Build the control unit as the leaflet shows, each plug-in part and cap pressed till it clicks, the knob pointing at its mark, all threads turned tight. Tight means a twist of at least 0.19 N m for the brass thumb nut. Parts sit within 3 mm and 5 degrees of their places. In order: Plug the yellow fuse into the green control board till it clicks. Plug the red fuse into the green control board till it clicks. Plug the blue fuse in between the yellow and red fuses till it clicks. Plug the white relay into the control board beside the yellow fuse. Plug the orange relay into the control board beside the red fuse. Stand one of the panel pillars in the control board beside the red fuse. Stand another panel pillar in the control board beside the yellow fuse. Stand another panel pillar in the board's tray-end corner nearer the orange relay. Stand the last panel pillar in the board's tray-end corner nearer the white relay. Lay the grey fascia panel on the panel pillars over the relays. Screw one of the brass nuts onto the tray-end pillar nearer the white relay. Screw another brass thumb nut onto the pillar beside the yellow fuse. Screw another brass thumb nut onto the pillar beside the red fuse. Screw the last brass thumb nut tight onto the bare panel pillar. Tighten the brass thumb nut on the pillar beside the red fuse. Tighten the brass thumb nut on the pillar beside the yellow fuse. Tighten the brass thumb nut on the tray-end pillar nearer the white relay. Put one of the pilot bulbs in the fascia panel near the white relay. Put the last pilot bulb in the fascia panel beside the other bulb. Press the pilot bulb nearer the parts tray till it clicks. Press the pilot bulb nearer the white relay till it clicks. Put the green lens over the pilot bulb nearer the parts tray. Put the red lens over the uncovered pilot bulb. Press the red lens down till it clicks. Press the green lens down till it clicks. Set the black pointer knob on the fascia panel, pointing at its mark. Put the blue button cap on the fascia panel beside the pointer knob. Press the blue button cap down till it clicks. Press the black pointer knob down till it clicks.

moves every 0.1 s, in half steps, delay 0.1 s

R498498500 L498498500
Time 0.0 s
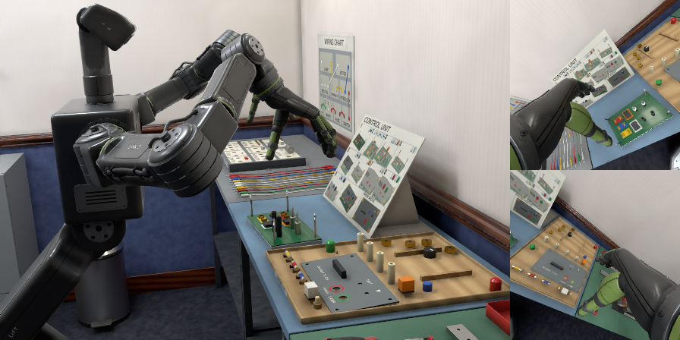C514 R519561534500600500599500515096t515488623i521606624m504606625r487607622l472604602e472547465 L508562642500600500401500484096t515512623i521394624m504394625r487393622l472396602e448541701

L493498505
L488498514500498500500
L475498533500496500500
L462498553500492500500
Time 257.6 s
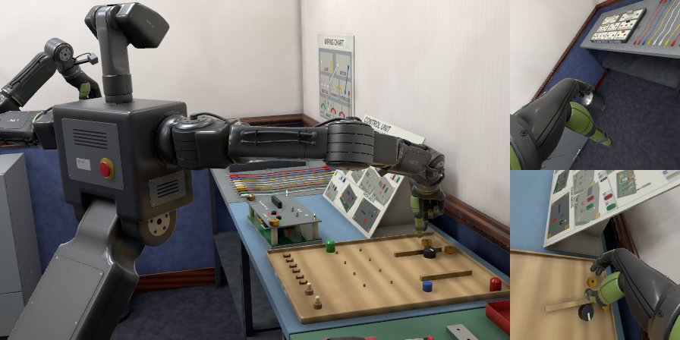C514 R598627597499600500534500594037t514521624i523573625m506573625r490540566l478539559e542557522 L367562712500600500469500405096t515512623i521394624m504394625r487393622l472396602e311561654

hold
hold
R508500503
R514504504
R519510505
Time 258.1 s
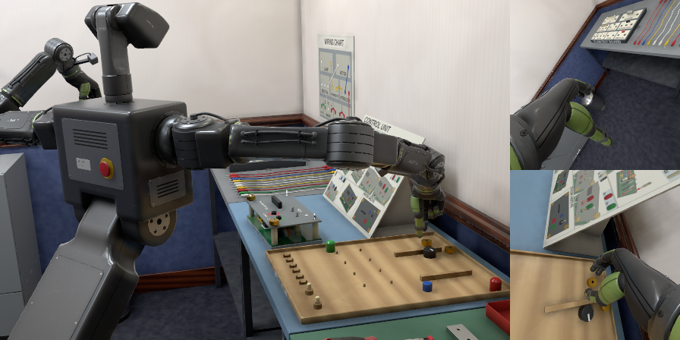C514 R599627597499600500534500594037t514521624i523573625m506573625r490540566l478539559e543557523 L367562712500600500469500405096t515512623i521394624m504394625r487393622l472396602e311561654

R521516505
R516522504500500498500
R506524501
R500520500
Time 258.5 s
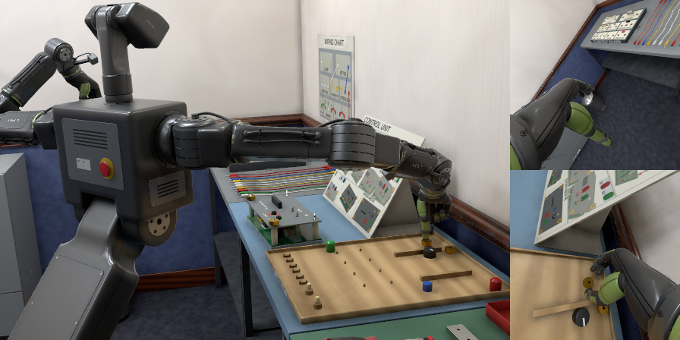C514 R603631599499600500534500594037t514521624i523573625m506573625r490540566l478539559e544559528 L367562712500600500469500405096t515512623i521394624m504394625r487393622l472396602e311561654

R500516500
hold
R500502498
hold
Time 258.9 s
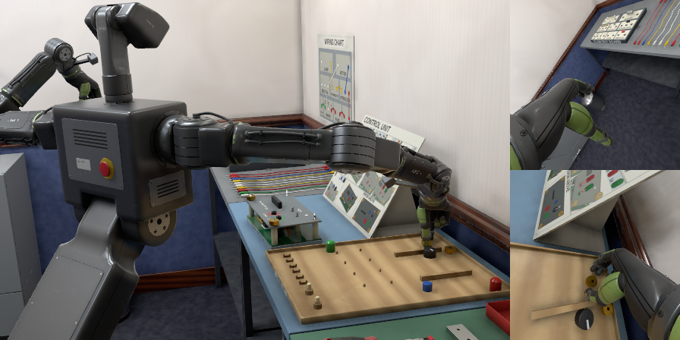C514 R603635599500600500534500594037t514521624i523573625m506573625r490540566l478539559e544561529 L367562712500600500469500405096t515512623i521394624m504394625r487393622l472396602e311561654

Rt501505500i500497500m500495500
hold
Ri500497500m500495500
Rt500504500i500497500m500495500
Rt500503500i500497500m500495500
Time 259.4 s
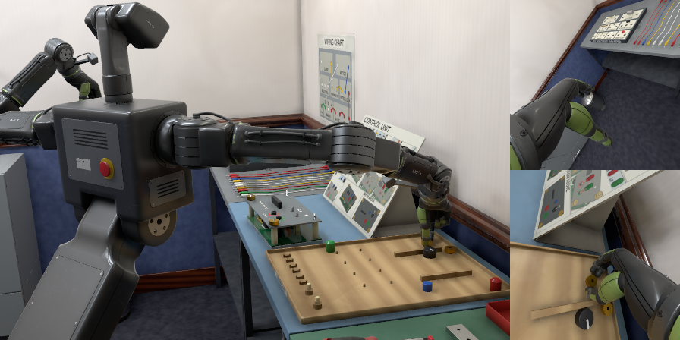C514 R603635598500600500534500594029t515526624i523570625m506568625r490540566l478539559e544561529 L367562712500600500469500405096t515512623i521394624m504394625r487393622l472396602e311561654

Rt500503500i500497500m500495500
Rt500504500i500497500m500495500
Rt500501500i500497501m500498500
Rt500499500i500497501m500501500
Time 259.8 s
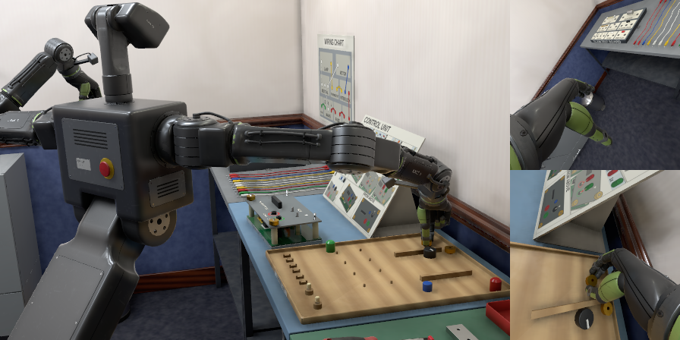C514 R603635598500600500534500594022t515528624i523567625m506564625r490540566l478539559e544561529 L367562712500600500469500405096t515512623i521394624m504394625r487393622l472396602e311561654

Ri500496501
Ri500494500
Ri500493500
Rt500506499i500497499m500497499
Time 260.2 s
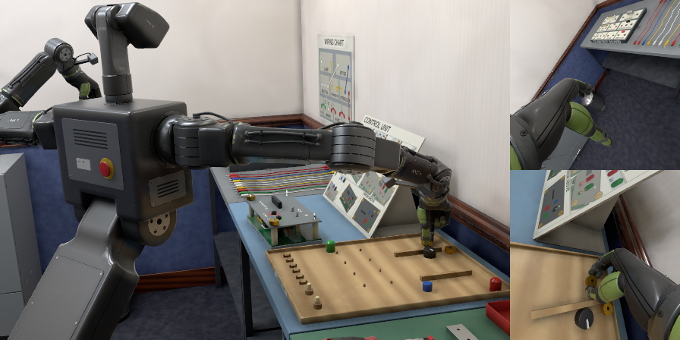C514 R603635598500600500534500594022t515527625i524563626m506564626r490540566l478539559e544561529 L367562712500600500469500405096t515512623i521394624m504394625r487393622l472396602e311561654

Rt501514497i499496498m500494498r500501498l501501498
Rt502520495i499493497m500492497r500500497
Ri498491497m500493497l501501497
Rt502512497i499492497m500495498r500500497
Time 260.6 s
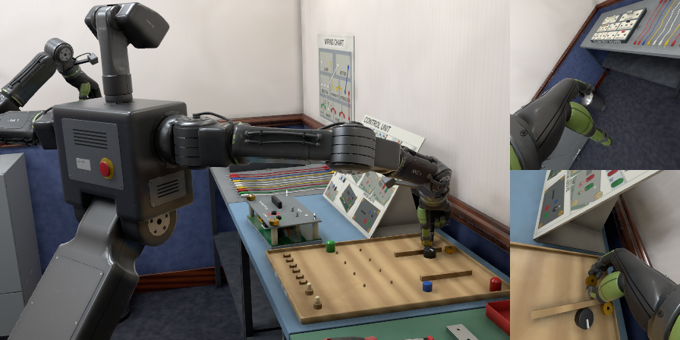C514 R603635598500600500534500594018t515529624i524562626m506562625r490540564l479539558e544561529 L367562712500600500469500405096t515512623i521394624m504394625r487393622l472396602e311561654

Rr500500497l500500498
Rr500500497l500500498
Rr500500497l500500498
hold
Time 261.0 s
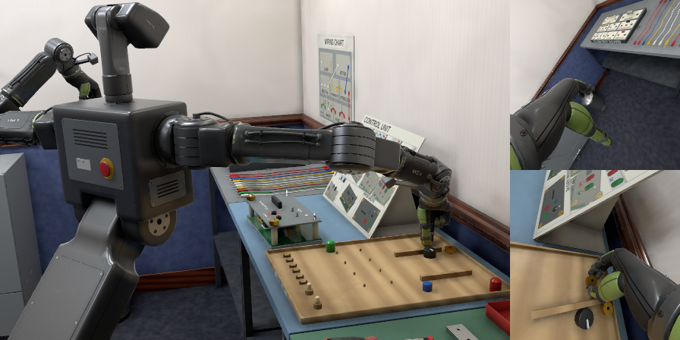C514 R603635598500600500534500594018t515529624i524562625m506562625r490540561l479540555e544561529 L367562712500600500469500405096t515512623i521394624m504394625r487393622l472396602e311561654

R498492500i498492498r500501497l500501498
R498480500
R500460500
R498440500r500501499l500501498e496476487 Le498500500
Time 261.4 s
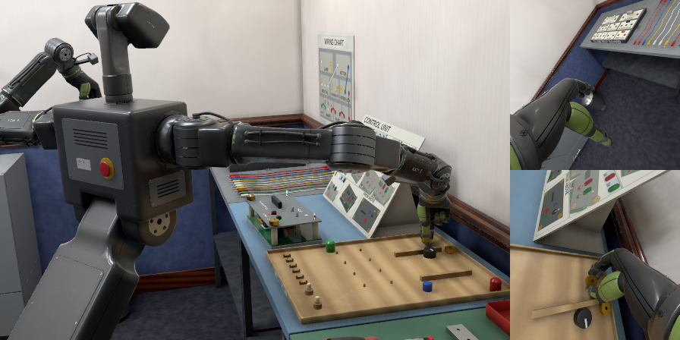C514 R603632598500600500534500594018t515529624i524562626m506562625r490541558l478541552e544560528 L367562712500600500469500405096t515512623i521394624m504394625r487393622l472396602e311561654

R492426499500496500500e494472483
R484422498500492500500
R471424494500486502500r499501499
R453430491500478502500
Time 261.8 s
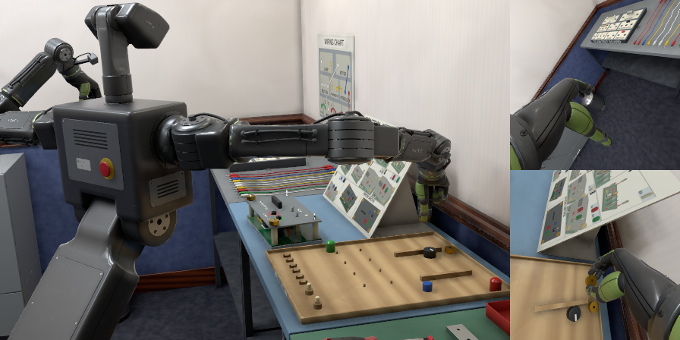C514 R600617598500600500530500595018t515529624i524562626m506562625r490542557l478542551e543555524 L367562712500600500469500405096t515512623i521394624m504394625r487393622l472396602e311560654

R441446487502472500500t502513496r499501499
R439468487502470500500t502515496i498490497m499494498
R447484490500476502500t502517495m499493498
R462492494500482502500t502515496m500494498
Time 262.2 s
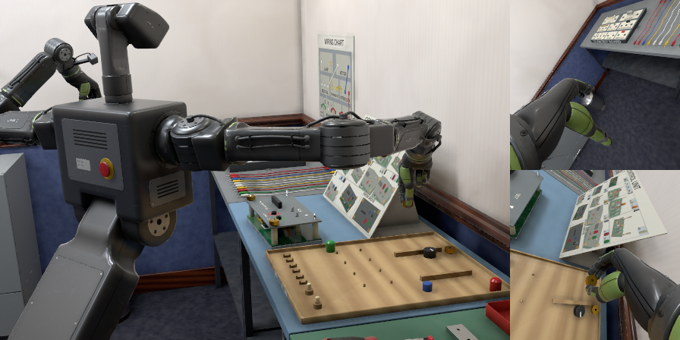C514 R588607595500600501510499599017t515530624i524562626m506561625r489543556l478542551e539555516 L367562712500600500469500405096t515512623i521394624m504394625r487393622l472396602e311560654

R468498495500484500500t502513496i499491497m500495498
R460500496500480500500t502512496
R447500500500472502500
R436498507502466502500i498492498
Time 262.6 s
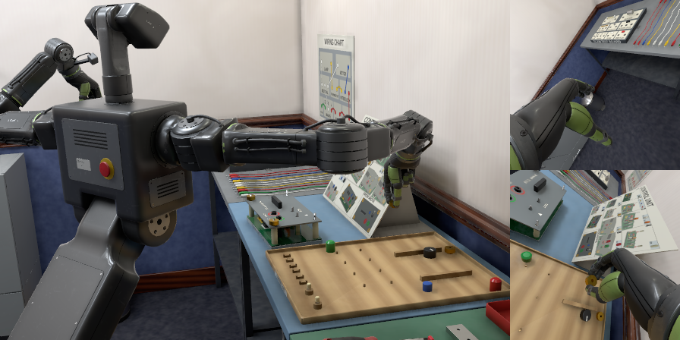C514 R580607594501600500496500600017t516529624i524562626m506561625r489543556l478542551e538556512 L367562712500600500469500405096t515512623i521394624m504394625r487393622l472396602e311560654

R433498516502464500500
R435498529500462500500
R439498541500462500500
R441498554500462500500e520482543
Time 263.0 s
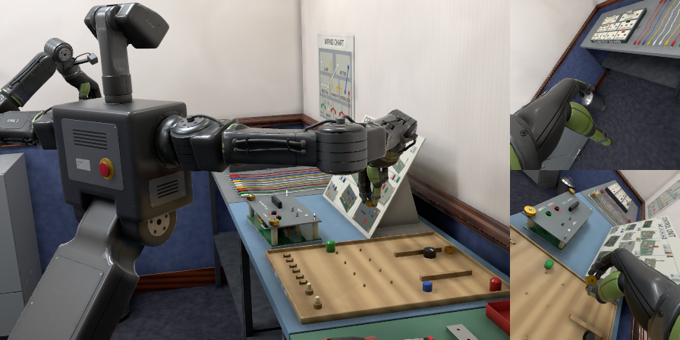C514 R566607599501600501469500595018t516529624i524562626m506561625r489543556l478542551e537556512 L367562712500600500469500405096t515512623i521394624m504394625r487393622l472396602e311560654

R446500563500462500500e524478556
R449498571502462500500e526480569
R450500573502462502500t500512497
R450498577500462500500
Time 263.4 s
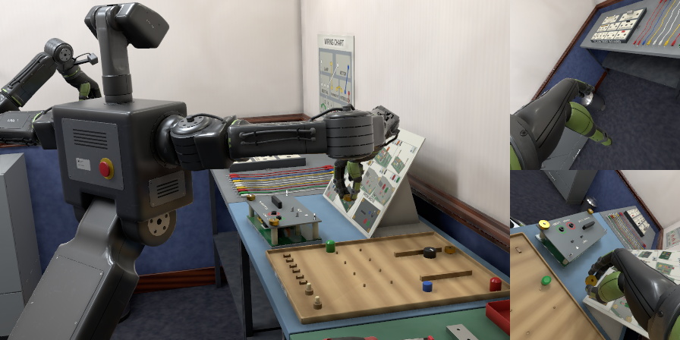C514 R555607611501600501446500584018t516529624i524562626m506561625r489543556l478542551e542552523 L367562712500600500469500405096t515512623i521394624m504394625r487393622l472396602e311560654

R452498578500462500500t500513497i499491497
R452498578502462500500i499492497
R450498575502462500500t501514496i499491497e506490592
R450498575500464498500t502516496i498491497m500494498e501490601
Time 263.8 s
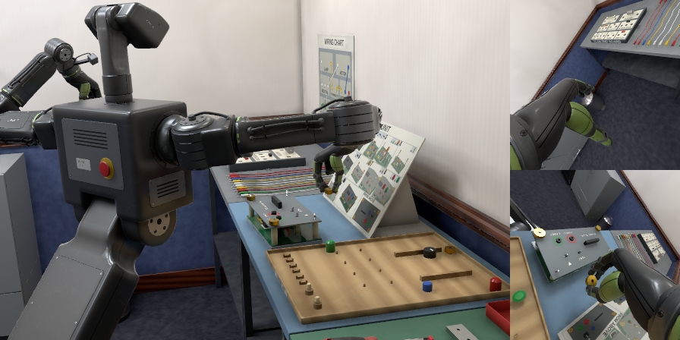C514 R543607630501600502422499563017t515529624i524562626m506561625r489543556l478542551e546551542 L367562712500600500469500405096t515512623i521394624m504394625r487393622l472396602e311560654

R450498577500464498500t502518495i498490497e494496604
R450498577502462498500t502513497i498493498m500496499e487500601
R450498575502462498500t502514496i498491497m500495498e480502606
R450498575500462500500t501512497i498492498e470506607
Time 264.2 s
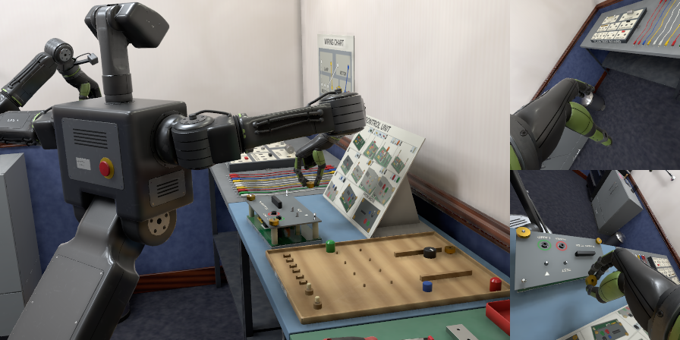C514 R532607647502600502408501538017t515529624i524562626m506561625r489543556l478542551e545549564 L367562712500600500469500405096t515512623i521394624m504394625r487393622l472396602e311560653

R450498575500462500500e459506609
R450498575502462498500t501513496i499491497
R456506566502466498500t501512497
R464524553500472498500
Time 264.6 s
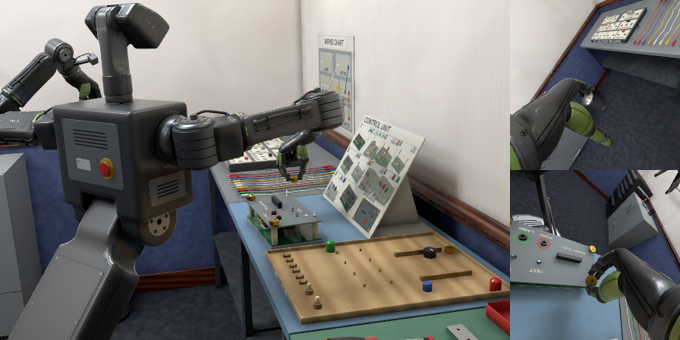C514 R521607664501600503401501511017t515529624i524562626m506561625r489543556l478542551e537551588 L367562712500600499469499405096t515512623i521394624m504394625r487393622l472396602e311561654

R477534533500482498500t502513496
R490532515i498493498m500496498
R500520500
R503508496t501513497
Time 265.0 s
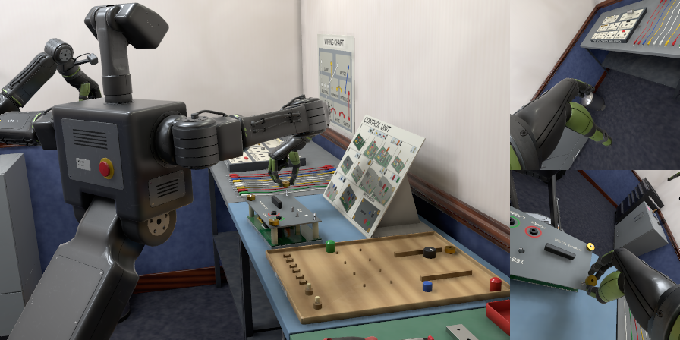C514 R517614671502600502400502500017t515529624i524562626m506561625r489543556l478542551e529556601 L367562712500600499469500405096t515512623i521394624m504394625r487393622l472396602e311561654

R501500496500500500500
R500498498
hold
hold
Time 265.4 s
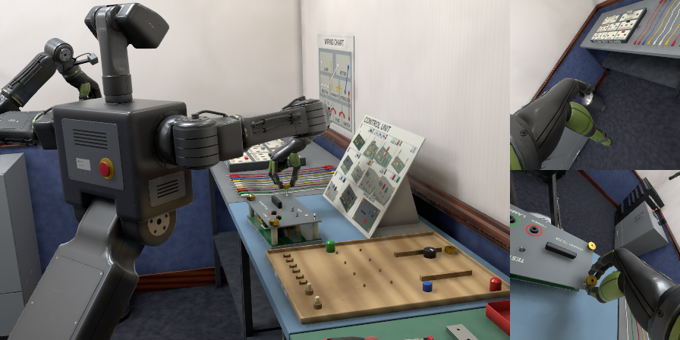C514 R517615671502600502400502500018t515529624i524562626m506561625r489543556l478542551e529557601 L367562712500600500469500405096t515512623i521394624m504394625r487393622l472396602e311561654

hold
hold
R501498494
hold
R501496496
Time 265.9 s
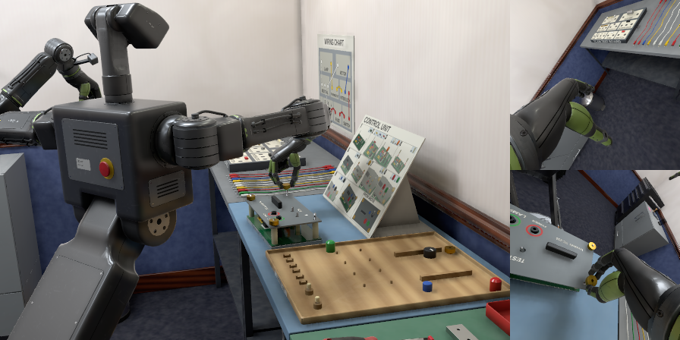C514 R517615670502600502400502500018t515529624i524562626m506561625r489543556l478542551e529557601 L367562712500600500469500405096t515512623i521394624m504394625r487393622l472396602e311561654

hold
hold
R503498496500500502500
R505498497
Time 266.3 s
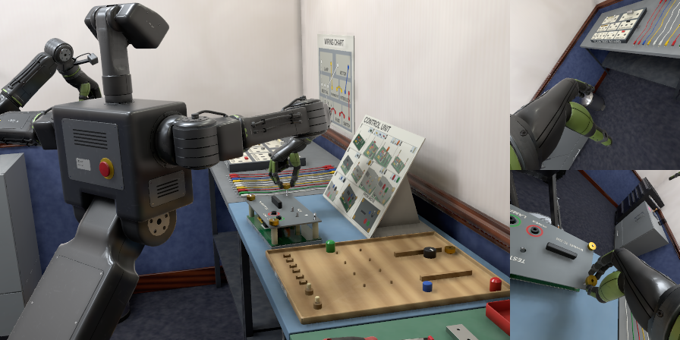C514 R517615670502600502400502500018t515529624i524562626m506561625r489543556l478542551e529557600 L367562712500600500469500405096t515512623i521394624m504394625r487393622l472396602e311561654

R502500498498500502500
R500504498
R500508498
R501510496
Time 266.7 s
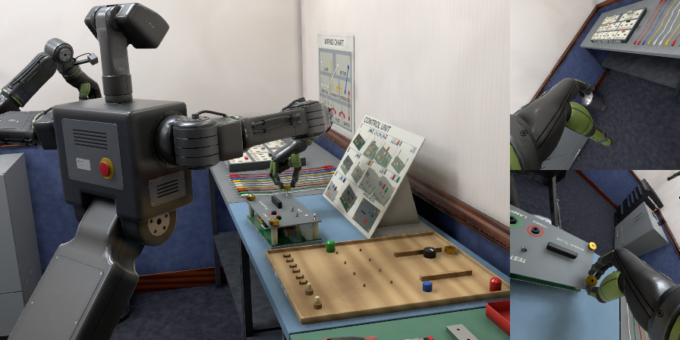C514 R517616670501600501400501500018t515529624i524562626m506561625r489543556l478542551e528558601 L367562712500600500469500405096t515512623i521394624m504394625r487393622l472396602e311561654

R501512496
R500512498
R500512498e497498506
R500512498e495500503
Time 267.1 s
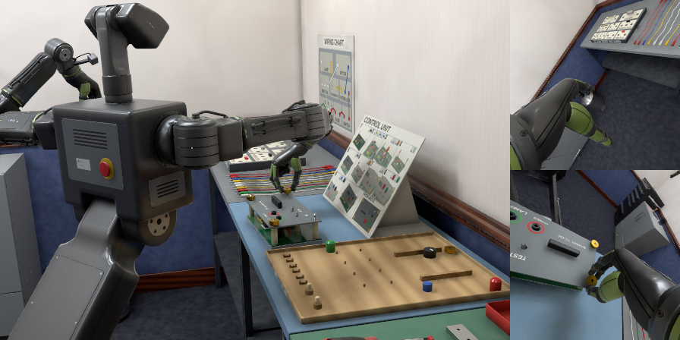C514 R518619670501600501400501500018t515529624i524562626m506561625r489543556l478542551e528560601 L367562712500600500469500405096t515512623i521394624m504394625r487393622l472396602e311561654

hold
Rt501513496i499491497m500495498
Rt502515496i499490497
Rt502517495m500494498
R500502498500504500500t502518495i498489497m500493498
R499502496502526500500
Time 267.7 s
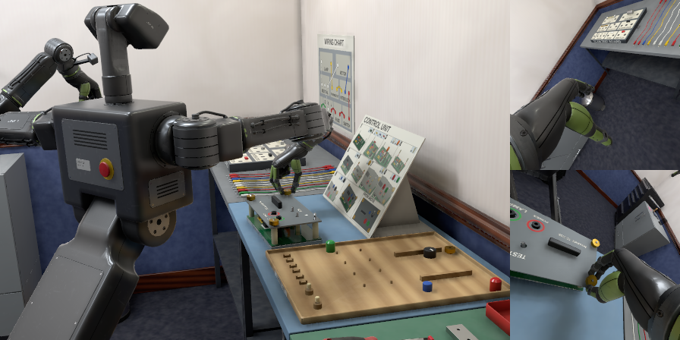C514 R518620670501600501400501500017t515529624i524562626m506561625r489543556l478542551e528559602 L367562712500600500469500405096t515512623i521394624m504394625r487393622l472396602e311561654

R499502496502554500500i498489496
R501504496500582500500e552480421
R501504496500602500500
R501504496502602500500e538454425
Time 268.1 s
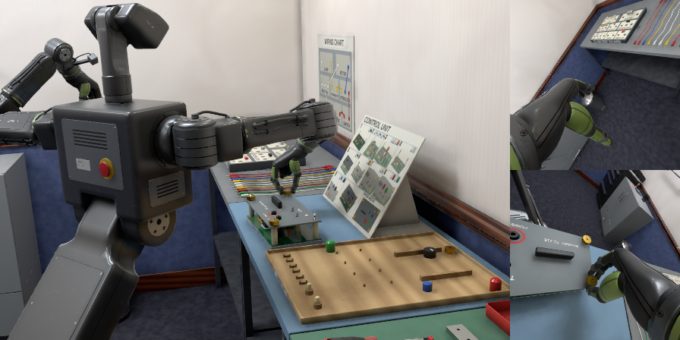C514 R518620670501600501406501535017t514529624i524561625m506561625r489543556l478542551e535557591 L367562712500600500469500405096t515512623i521394624m504394625r487393622l472396602e311560654

R501504496502594500500
R499504496502578500500e502434474
R499504496502554502500
R501504496500536502500t505518494i497491497
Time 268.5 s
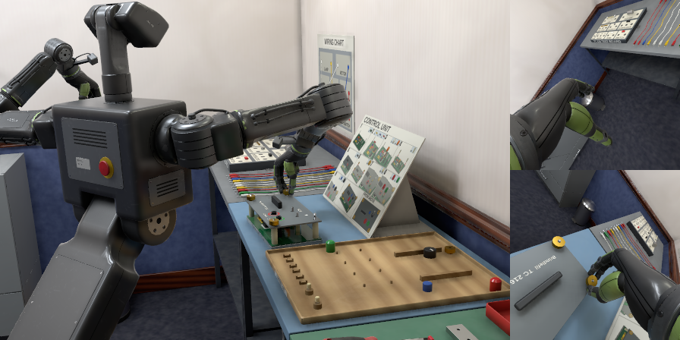C514 R518619670502600502449499586017t513529624i524561625m506561625r489543556l478542551e540545580 L367562712500600500469500405096t515512623i521394624m504394625r487393622l472396602e311560653

R501504496500530500500e482452513
R499504496500528500500
R499504496500528500500
R501504496500530500500
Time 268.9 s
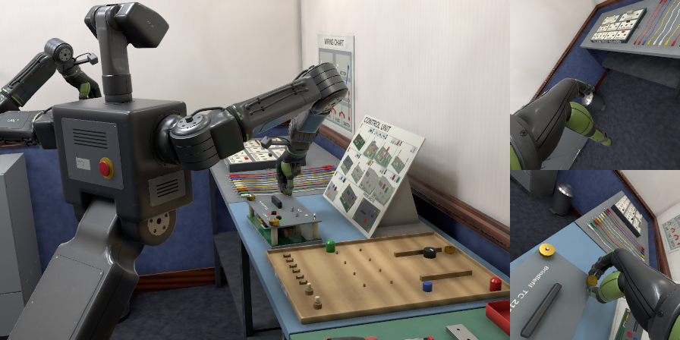C514 R517619670501600502471498596017t514529624i523562626m506561625r489543556l478542551e537535582 L367562712500600500469500405096t515512623i521394624m504394625r487393622l472396602e311560654

R503504496500530500500e457446532
R501504494500528500500
R501504494500528500500e486486510
R501504496500528500500
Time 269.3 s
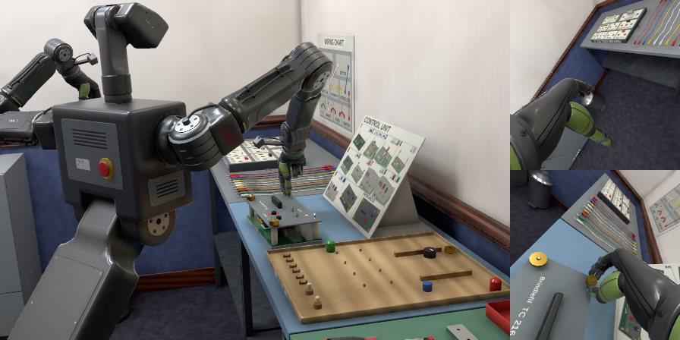C514 R517620670501600502491498600017t515530624i523562626m506561625r489543556l478542551e529524587 L366562712500600500469500405096t515512623i521394624m504394625r487393622l472396602e311560654

R501502496500528500500
R500502498500528500500e520526491
R500504498500528500500e524534489
R500502498500528500500
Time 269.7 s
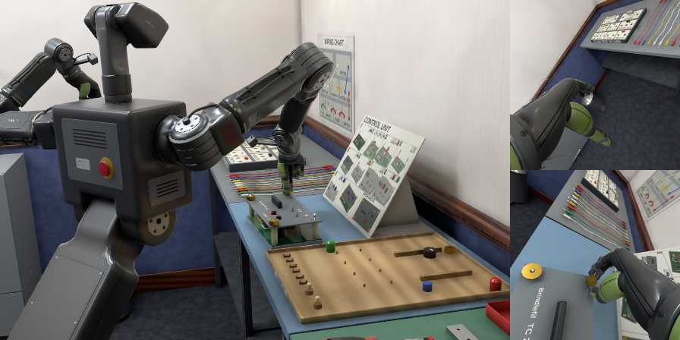C514 R517620670501600502511498599017t515530624i523562626m506561625r489543556l478542551e531526586 L367562712500600500469500405096t515512623i521394624m504394625r487393622l472396602e311560654

R500502498500528500500e510524500
R500502498500546500500
R500502498502578500500e498534528
R500502498502602500500e491548545
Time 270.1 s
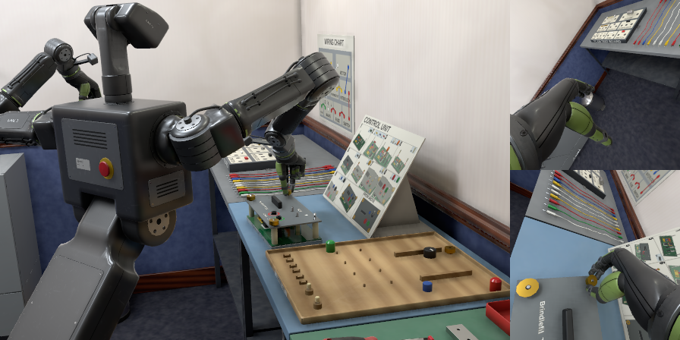C514 R517620670501600502536498593017t515530624i523562626m506561625r489543556l478542551e533531586 L367562712500600500469500405096t515512623i521394624m504394625r487393622l472396602e311560654

R500500498502612500500
R500500500502612500500
R500500500502612500500e455544572
R500500500502612500500
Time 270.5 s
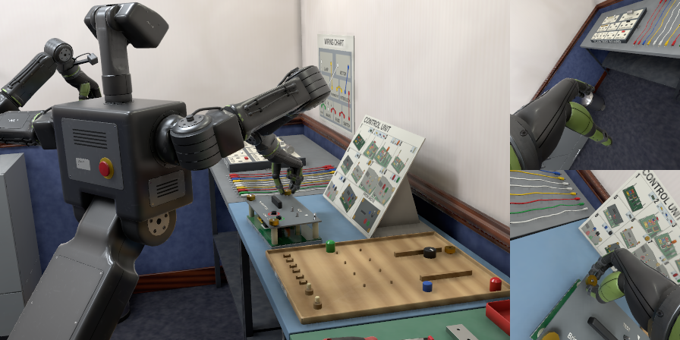C514 R517620670501600502591499541017t515529624i523562626m506561625r489543556l478542551e528539598 L367562712500600500469500405096t515512623i521394624m504394625r487393622l472396602e311560654

R500500500502612500500
R500498500502612500500e443538558
R500498500502612500500
R498498500502602500500
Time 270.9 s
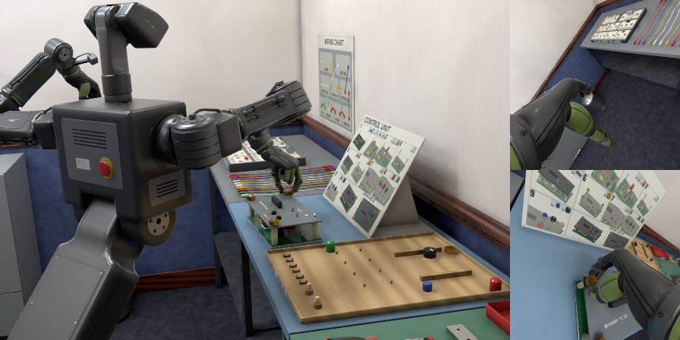C514 R518620670501600502592500461017t515529624i523562626m506561625r489543556l478542551e518548611 L367562712500600500469500405096t515512623i521394624m504394625r487393622l472396602e311560654

R498498502502584500500t504517495m500492496e459554532
R498498500500556500500
R500498498500526500500
hold
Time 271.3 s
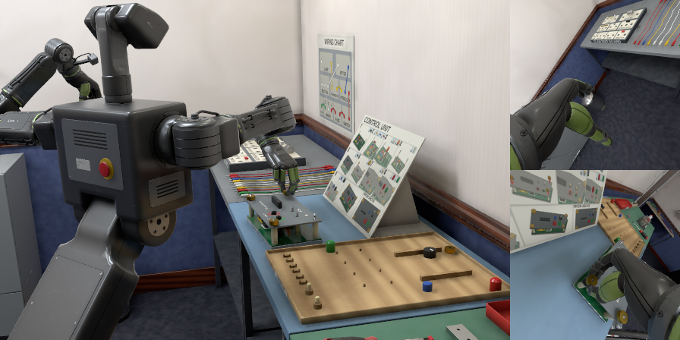C514 R518620670501600501553501415017t515530624i523563626m506562625r489543556l478542551e510558617 L367562712500600500469500405096t515512623i521394624m504394625r487393622l472396602e311561654

hold
R500498500t503512497i499491497m500494497
Rt501504499i500497499m500498499
Rt500499500i500501500m500501500
Rt500497500i499503500m500503500
Rt500495500i499505500m500505500
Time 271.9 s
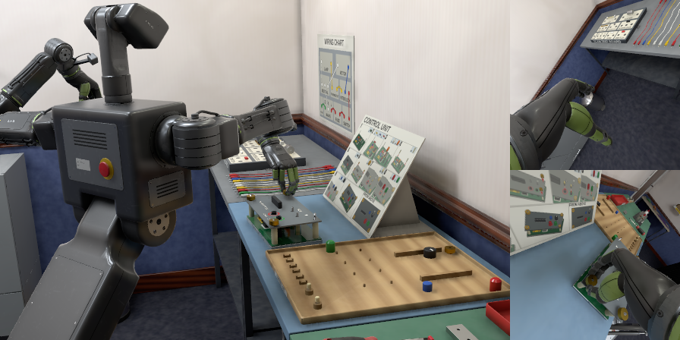C514 R518620670501600501551501414019t515529624i524564626m506563625r489543556l478542551e509558618 L367562712500600500469500405096t515512623i521394624m504394625r487393622l472396602e311561654

Rt500493500i500508499m500508500r500500503l500499504
Rt500496500m500508500r500499504l500499503
Ri501503499m500504500r501498507l501498506
R501498496500498500500i500499500r500499504l501499503e502508498 Le500502498
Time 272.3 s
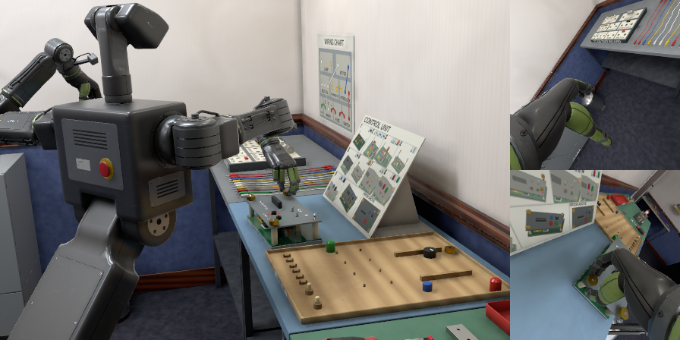C514 R517620670501600502551501414034t515523624i523572625m506572625r490542559l478541554e509558618 L367562712500600499469499405096t515512623i521394624m504394625r487393622l472396602e311561654

R501500494500486500500m500499500r500501503l500500503e511508494
R503502494500470502500r500500502l500500502e520508487 Le500498500
R503500496500452502500r500500502
R503498496500438500500
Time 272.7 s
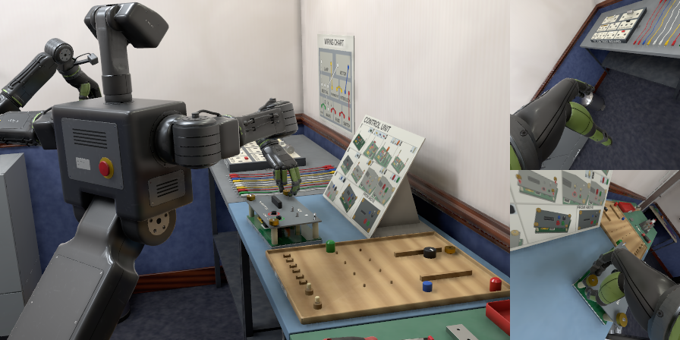C514 R518621670500600501564501423033t515523624i523571625m506571625r490541564l478540558e512560616 L367562712500600499469499405096t515512623i521394624m504394625r487393622l472396602e311561654

R501498496500418500500r500500502l501500501
R501498496500400500500r500499501
R501498496500394500500r500499501e554466448
R501498496498392500500l500499501
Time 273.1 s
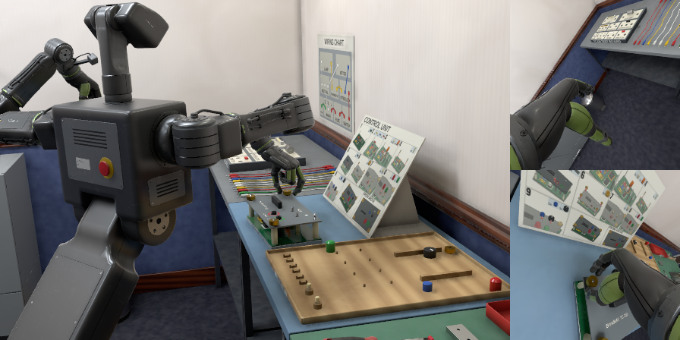C514 R518621670500600502597500477033t515523624i523571625m506571625r490541566l479540559e522555608 L367562712500600499469499405096t515512623i521394624m504394625r487393622l472396602e311561654

R500500498498392500500e552470435
R498500498500392502500
R498498498500392502500
R501498496500392500500e544492422
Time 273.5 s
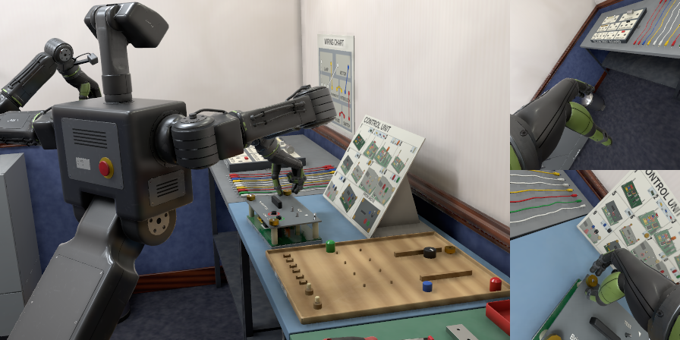C514 R518621670500600501583499555033t515523624i523571625m506571625r490540566l478539560e533549594 L367562712500600499469500405096t515512623i521394624m504394625r487393622l472396602e311560654

R501498496500398500500
R500500498500406502500
R500500498500418502500e514492464
R502498498500430502500
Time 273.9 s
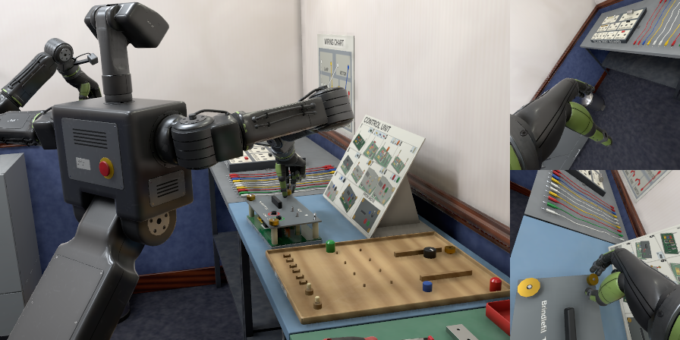C514 R517621669501600501525499597033t515523624i523571625m506571625r490540566l478539560e541549579 L367562712500600500469500405096t515512623i521394624m504394625r487393622l472396602e311561654

R500496498500438502500
R500498498500440502500
R502498500500440500500
R500498500500440500500e507564497
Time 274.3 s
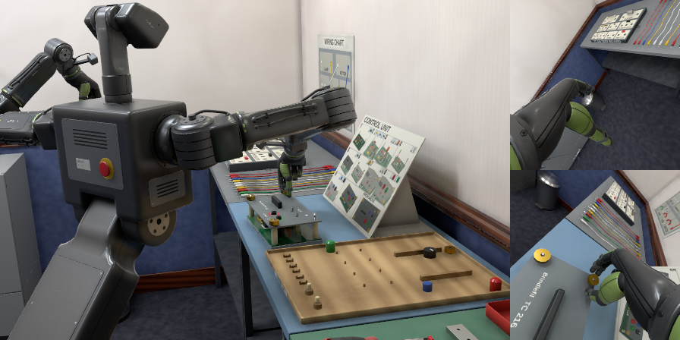C514 R518620670500600501479499598033t515523624i523571625m506571625r490540566l478539560e542548576 L367562712500600499469500405096t515512623i521394624m504394625r487393622l472396602e311561654

R498498498500438502500e502578502
R501500496500432502500e493576517
R500498498502418500500e480574537 Le500504500
R498498498500410500500
